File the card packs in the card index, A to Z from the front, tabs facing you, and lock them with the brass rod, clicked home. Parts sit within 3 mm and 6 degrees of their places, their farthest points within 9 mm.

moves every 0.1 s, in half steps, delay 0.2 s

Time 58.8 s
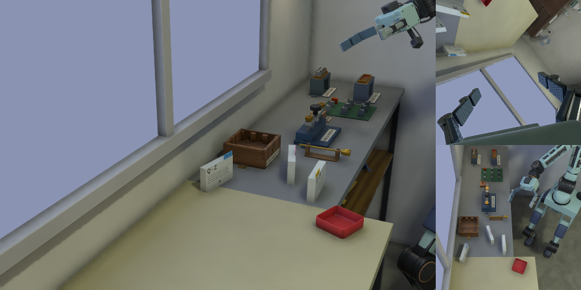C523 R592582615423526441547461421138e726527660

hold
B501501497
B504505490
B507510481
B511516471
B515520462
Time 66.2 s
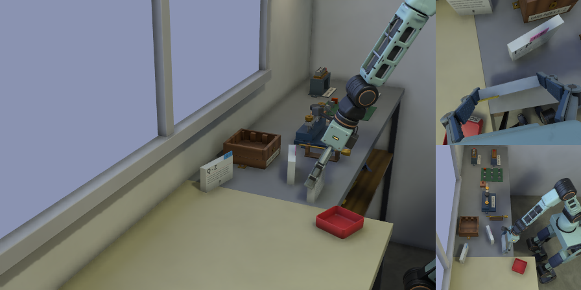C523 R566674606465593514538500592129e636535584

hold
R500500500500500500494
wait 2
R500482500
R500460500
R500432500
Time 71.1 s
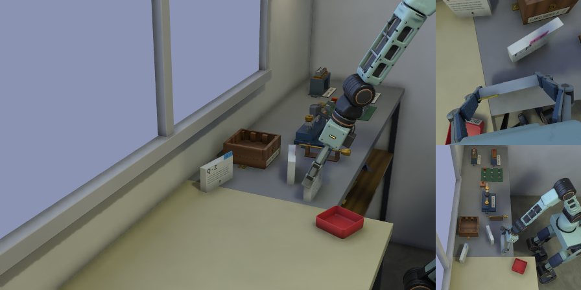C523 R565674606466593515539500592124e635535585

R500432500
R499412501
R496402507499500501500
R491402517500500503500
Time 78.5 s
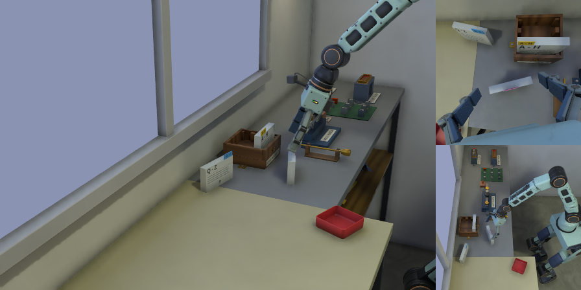C523 R552659634461592505512500599138e641536608

R500552500
R501554499
R501544499
R500528500
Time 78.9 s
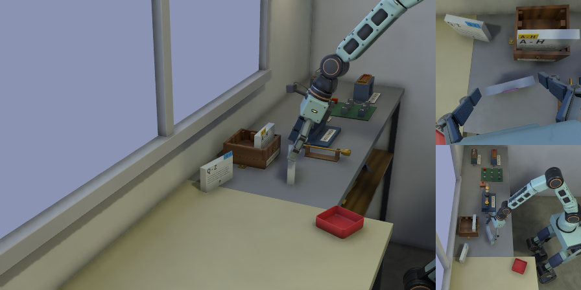C523 R552668634461592505513500599138e637539610

R500514500
hold
R500500500
R500500500500500500479
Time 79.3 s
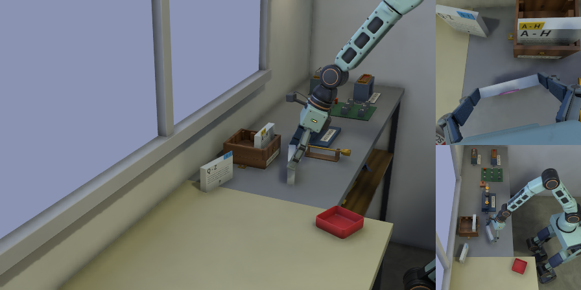C523 R552673634461592505513500599138e634542613

hold
hold
hold
hold
hold
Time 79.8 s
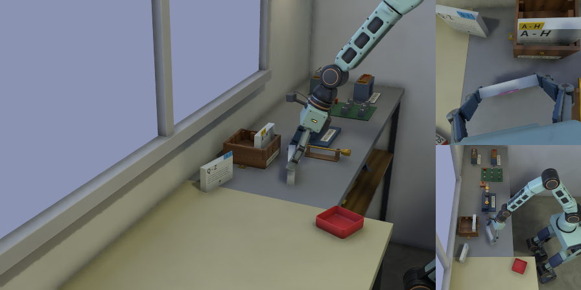C523 R552673634461592505513500599125e634542613

R500500500500500500492
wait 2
R500482500
R500460500
R499428501
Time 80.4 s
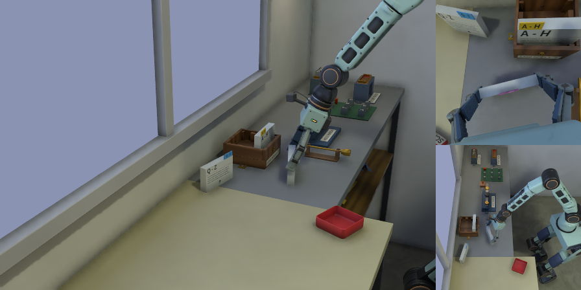C523 R552673634461592505513500599124e634542613

R499408501
R494396508499504501500
R487398518498508504500
R472408537498512510500
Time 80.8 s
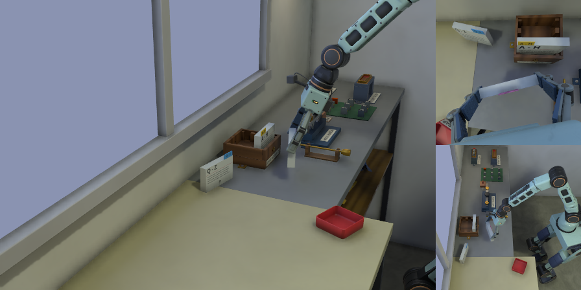C523 R552657634461592505513500599124e641536608

R459424552498518513500
R447448569498522513500
R440470579500522514500
R435492586501522516500
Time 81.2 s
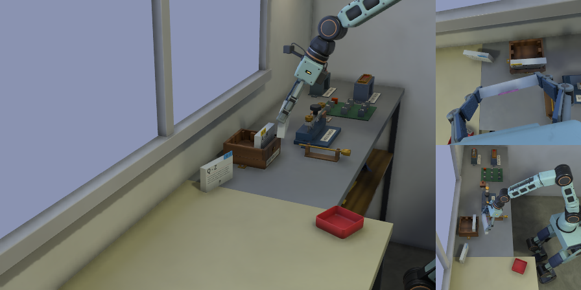C523 R545638643456589508524503597124e646533605

R437510584502520514500
R442534576502518511500
R453554561502514511500
R473562536
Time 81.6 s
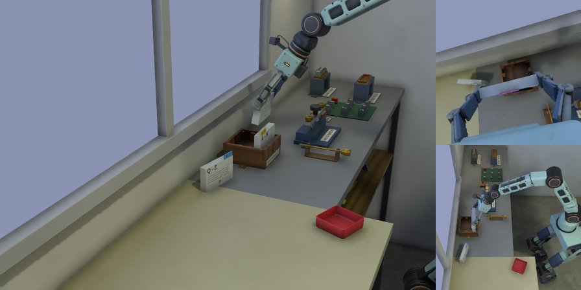C523 R531638661450585515538506592124e638539612

R491556514
R499542501
R500528497
R501514499
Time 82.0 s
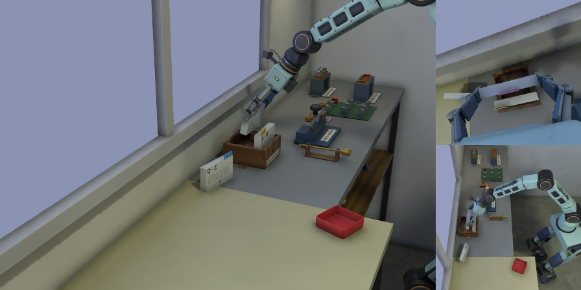C523 R526650667447583518542507590124e630547618

R501508499
hold
hold
R500500500
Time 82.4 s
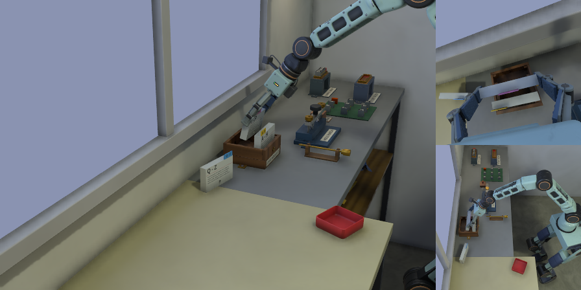C523 R526653667447583518542507590124e629549619

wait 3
R503510500
R507520502
R507518504503502500500
R505508506507502499500
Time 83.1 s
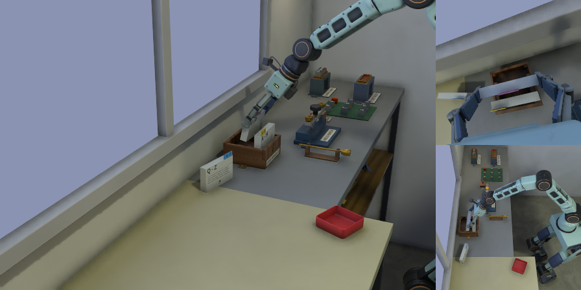C523 R526655667447583518542507590124e629549619

R503504500509500495500
R502506496509500495500
R504508496
R507512496501500499500
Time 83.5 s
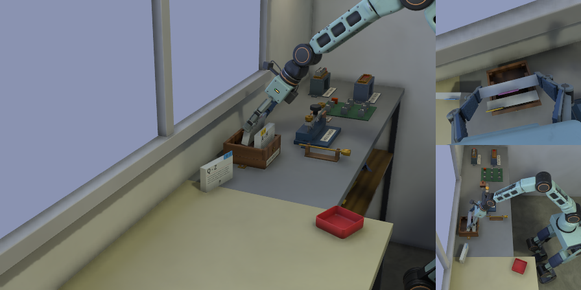C523 R527657668449583523543502590124e627550617

R497518500496500490500
R489526502491500481500
R487528504489500480500
R491524503492500483500
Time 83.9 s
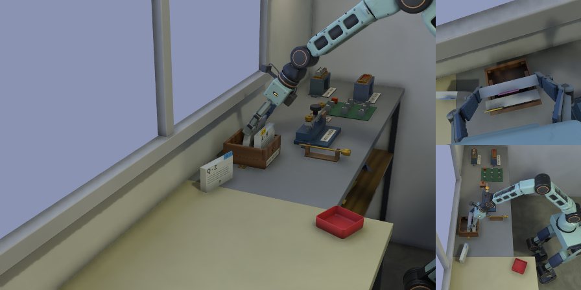C523 R527660667454586522543500590124e624551615

R494516503495500489500
R496514501497500494500
hold
hold
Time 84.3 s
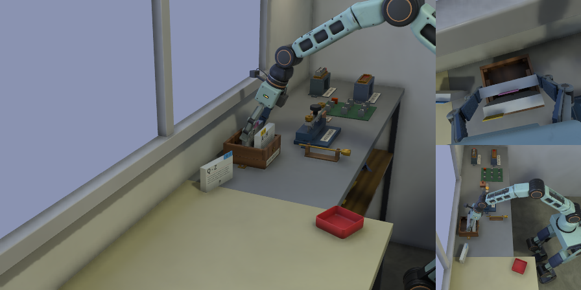C523 R525665668464592517543500590124e617559617

R499502499500500500514
hold
R500500500
hold
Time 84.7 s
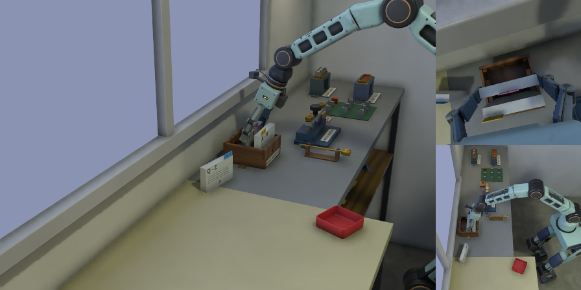C523 R525666668464592517543500590131e616560617

R500496500
R500482500
R500462500
R500434500
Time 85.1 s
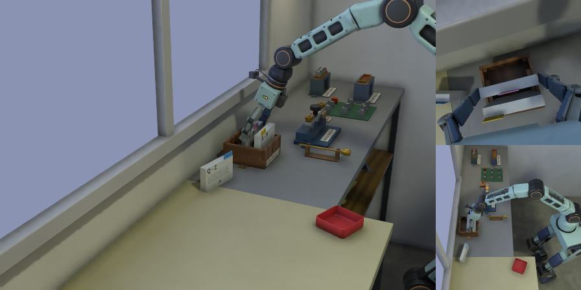C523 R525666668464592517543500590138e617560617

R496418493
R478424465500504500500
R462450437500508500500
R447476418501510501500
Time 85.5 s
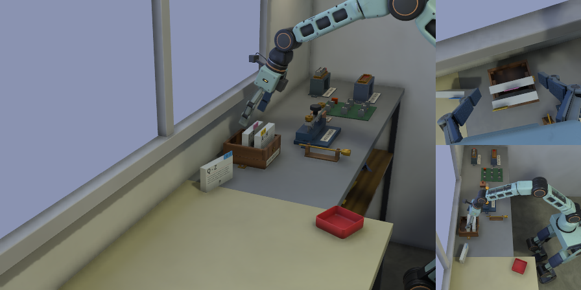C523 R524651667464592517543500590138e620555615

R445492412501512501500
R443500410501512501500
R443502410503514503500
R445504412503514503500
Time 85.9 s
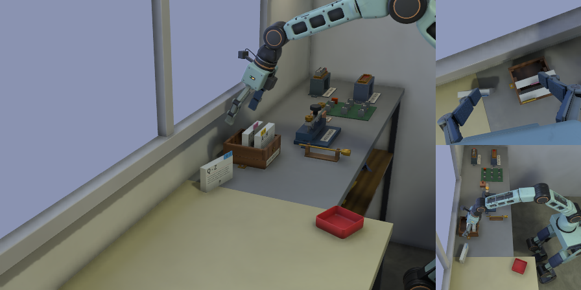C523 R514646649465591520550500586138e616554603

R445508412501512501500
R449520419501510501500
R453534426501510501500
R469544450501506501500
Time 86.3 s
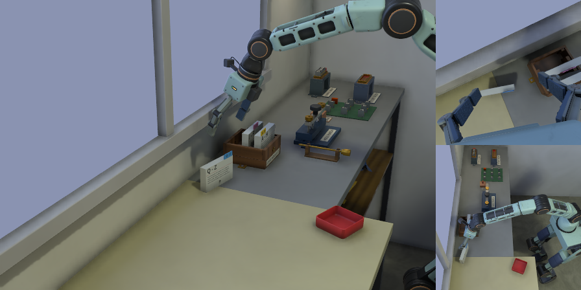C523 R502647630466591525559500581138e608560591

R484548474
R496536496
R500524500
R500512500
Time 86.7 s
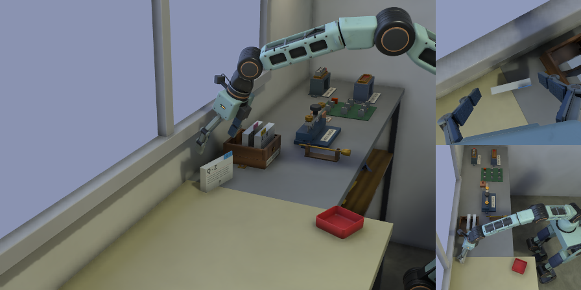C523 R496656621467590527562499579138e602569584

R500506500
R500504500
hold
hold
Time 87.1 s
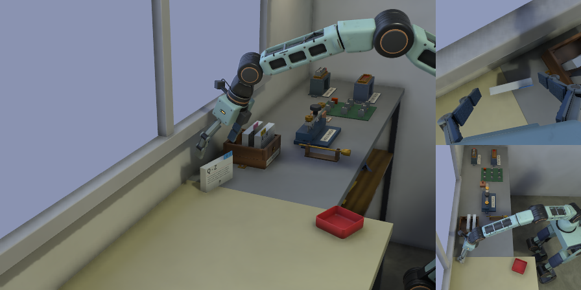C523 R496659620466590527562500579138e602570584

hold
R501512499
R501526499500502500500
R501542499
R501550499
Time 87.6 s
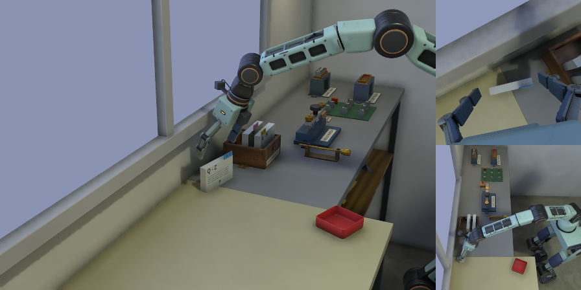C523 R497660620466590527562500579138e601570584

R501546501
R500536500
R500528500
R500518500
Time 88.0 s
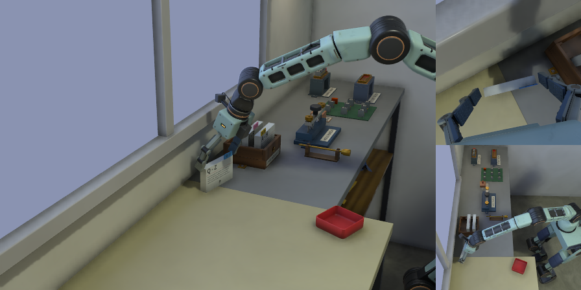C523 R497670620467590527562500578138e599574583

R500510500
hold
R500500500
R500498500500500500479
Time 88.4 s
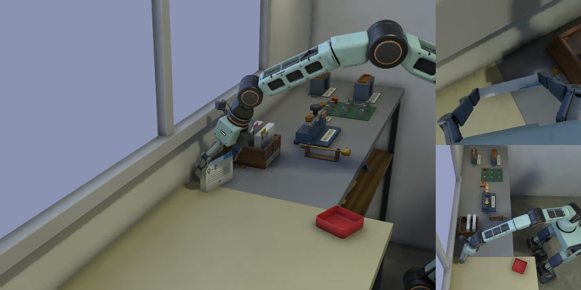C523 R497674620467590527562500578138e598576583

hold
hold
hold
hold
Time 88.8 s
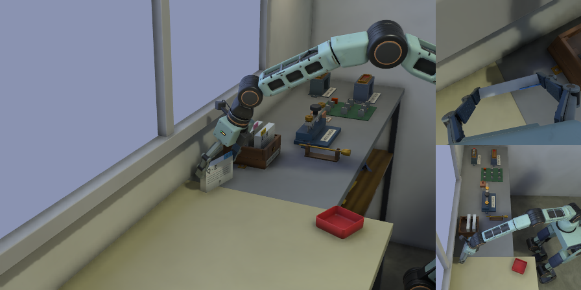C523 R497674620467590527562500578127e598576583

hold
R500502500500500500492
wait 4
R500482500
R500458500
R500426500
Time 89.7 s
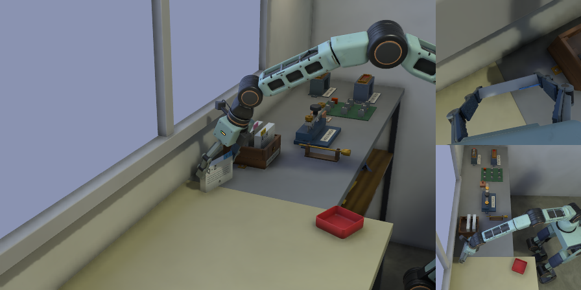C523 R497674620467590527562500578124e598576583

R500404503
R505392511500498503500
R511396523501496504500
R517406542503494506500
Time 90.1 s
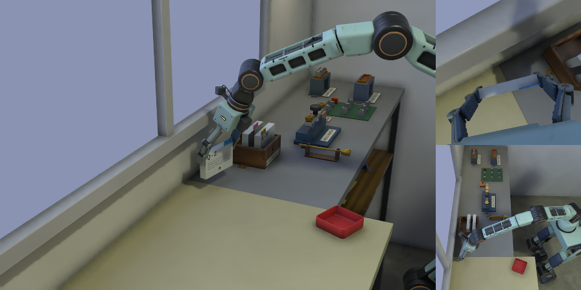C523 R497660620466590527562500578124e602570583

R524422560503490509500
R531444583501488510500
R538468593501488510500
R541488599504488510500
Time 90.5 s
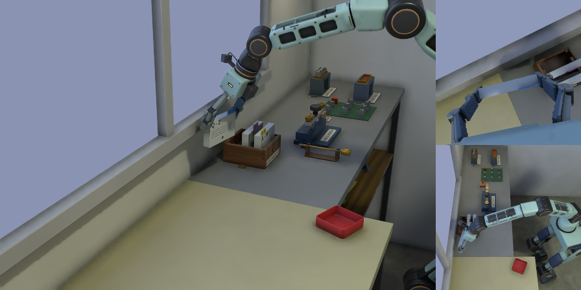C523 R500640629461588527558501581124e610558588

R541496599504488510500
R541502599501488510500
R539512597501490510500
R538530590501492510500
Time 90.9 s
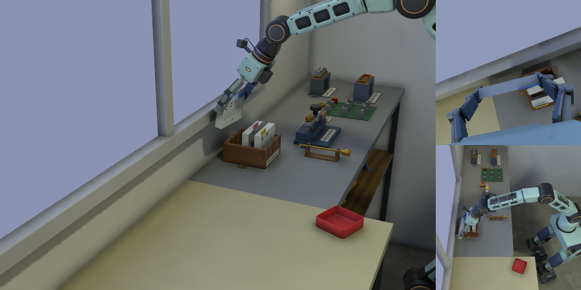C523 R508636650451584524550504587124e619550601

R533550576501492507500
R521562549
R508560520
R500544500
